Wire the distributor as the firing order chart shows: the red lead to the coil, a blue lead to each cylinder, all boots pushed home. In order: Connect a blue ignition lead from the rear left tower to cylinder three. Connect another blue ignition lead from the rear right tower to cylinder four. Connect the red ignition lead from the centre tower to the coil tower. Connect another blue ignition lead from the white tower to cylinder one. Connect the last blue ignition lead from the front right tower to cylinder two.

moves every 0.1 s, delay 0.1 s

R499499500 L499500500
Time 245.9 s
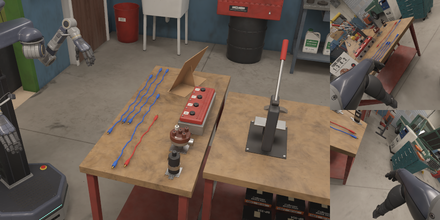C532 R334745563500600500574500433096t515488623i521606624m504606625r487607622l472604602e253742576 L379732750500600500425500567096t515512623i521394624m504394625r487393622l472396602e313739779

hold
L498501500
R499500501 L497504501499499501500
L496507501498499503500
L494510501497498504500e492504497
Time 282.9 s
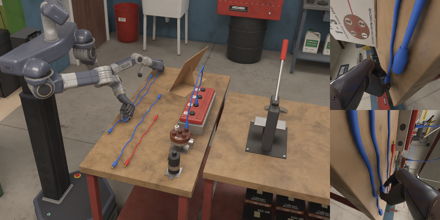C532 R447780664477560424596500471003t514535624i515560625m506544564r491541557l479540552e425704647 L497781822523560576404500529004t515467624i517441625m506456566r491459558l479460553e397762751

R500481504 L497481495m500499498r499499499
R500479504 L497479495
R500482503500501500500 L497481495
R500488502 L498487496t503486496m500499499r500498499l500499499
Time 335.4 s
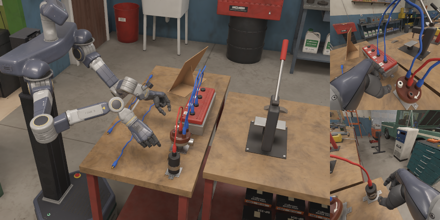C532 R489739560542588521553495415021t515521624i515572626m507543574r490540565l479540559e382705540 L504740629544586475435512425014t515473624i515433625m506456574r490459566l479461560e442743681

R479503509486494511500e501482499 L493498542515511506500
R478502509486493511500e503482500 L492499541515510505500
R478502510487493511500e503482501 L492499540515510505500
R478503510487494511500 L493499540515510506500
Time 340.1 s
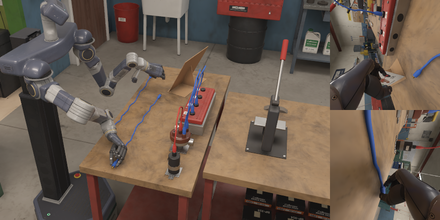C532 R444781572475560424595500469004t515532625i516560626m507543573r490540565l479539559e415700560 L495749729522571567405500531021t515478624i515428625m506456574r490459566l479461560e416767731

R499500500t502515495m500500497l501501497
Rm500500497r500500497
Rm500500497r500500497l500500498
R499497500m500500497l500500498
R499494500m500500497r500501497l500500498
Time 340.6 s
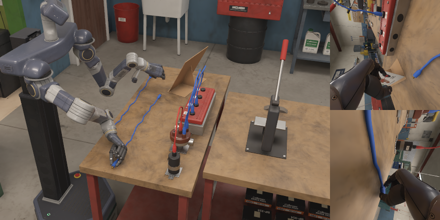C532 R444781572475560424595501469004t515532624i516559626m507543568r490540561l479540555e415700560 L495749729522571567405500531021t515478624i515428625m506456574r490459566l479461560e416767731

R499489500
R499484501m500500497r500501497l500501498 L499500500
R501479502 L498503498503500499500
R503476504 L497508496506500498500
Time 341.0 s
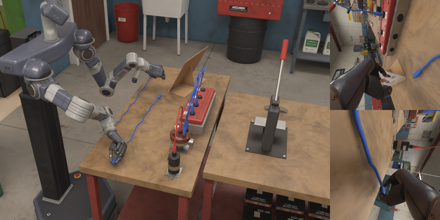C532 R444774572475560424595500470004t515532624i516559625m507544565r490541558l478541553e414696559 L495749728522569569405500531021t515478624i515428625m506456574r490459566l479461560e415767730

R503478505m500501498r500501498l500501498e500484500 L497520494508500497500
R502483504 L497532494508499497500
R501491503 L498538498506500498500
R500497501 L500538503
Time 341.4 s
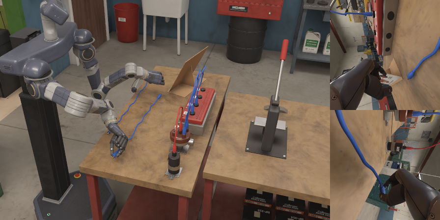C532 R445767574475560424595501470004t515532624i516559625m507545563r490542556l478542551e414691559 L494761727524561576405500530021t515478624i515428625m506456574r490459566l479461560e400772723

L500530505
L500520504
L500510503
hold
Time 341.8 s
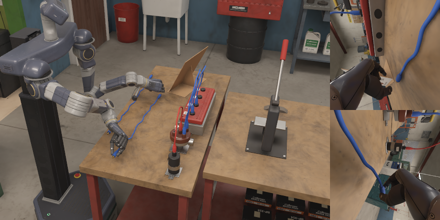C532 R446767574475560424595501469004t515532624i516559625m507545563r490542556l478542551e414691559 L495771728524560576405500531021t515478624i515428625m506456574r490459566l479461560e392773717

hold
hold
L499507502500502500500t500494500i500504500
L499515504500503500500
L499518505500503500500t500495500i500504500
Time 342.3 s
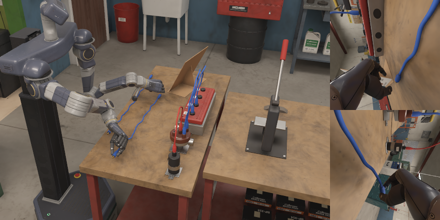C532 R446767574475560424595500469004t515532624i516559625m507545563r490542556l478542551e414691559 L495775729526560575406500533016t515474624i515431625m506456574r490459566l479461560e389773715

L499517503500503500500t500496500i500504500
L499514502t500496500i500504500
L499510501t500496500i500504500
L499505500t500496500i500504500
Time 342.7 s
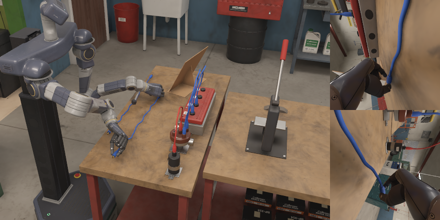C532 R446767574475560424595500469004t515532624i516559625m507545563r490542556l478542551e414691559 L495780730528561575406500535009t515470624i515435625m506456574r490459566l479461560e385773711

L499501500t500496500i500504500
Lt500496500i500504500
Lt500500499i500501500
Lt501494498i501505498m500500499r500500499l500500499
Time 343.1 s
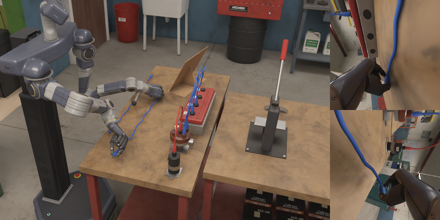C532 R446767574475560424595500469004t515532624i516559625m507545563r490542556l478542551e414691559 L495781730528560575406500535005t515467625i515438626m506456574r490459566l479461560e384773711

Lt501488496i502511496m500500497r500500497l500500497
Lt501484495i502515495
L499499500m500500497r500500497l501500497
L499496500m500500497r500500497
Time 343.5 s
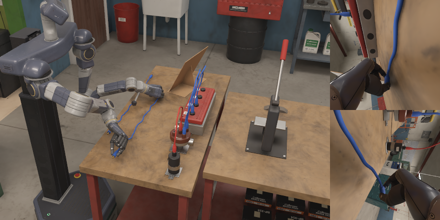C532 R446767574475560424595500469004t515532624i516559625m507545563r490542556l478542551e414691559 L495781730528561575406500535003t515466624i516439625m506456572r490459563l479461557e384773711

L499491499t502486495m500500497l501499498
L498484498m500500497r500500497l500500498
L498479498
L498481497m500500497r500499497l500500498
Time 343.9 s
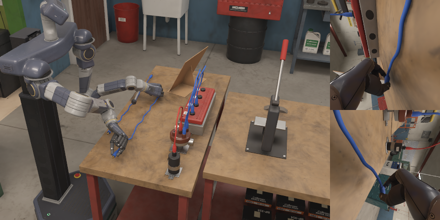C532 R446767574475560424595500469004t515532624i516559625m507545563r490542556l478542551e414691559 L495775729528560575406500535003t515466624i515439625m507456568r490460560l479460554e387773713

L498485498
L499492499m500500497r500499498l500499498
hold
L499499500m500499498r500499498l500499499
